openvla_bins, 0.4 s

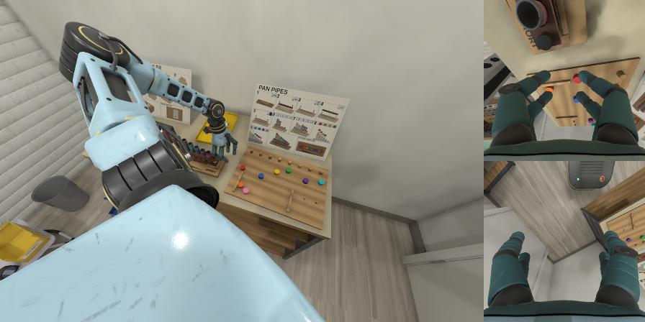R 409 225 146, 0 61 80, -61 -63 48, 112, tips 19 -66 131, 19 66 131, -19 66 131, -19 -66 131. L -65 -26 711, 17 70 69, 56 -65 52, 39, tips 19 27 131, 19 -28 131, -19 -27 131, -19 27 131. Base. Head 52 53. Camera 660, 0 -61 -80

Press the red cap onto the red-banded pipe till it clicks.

128 128 128 128 128 128 255 128 128 128 128 128 128 128 128 128 128 128 128 174 154 145 127 155 155 88 128 128 128 128 128 128 128 128 128 128 128 128 128 128 128 128 128
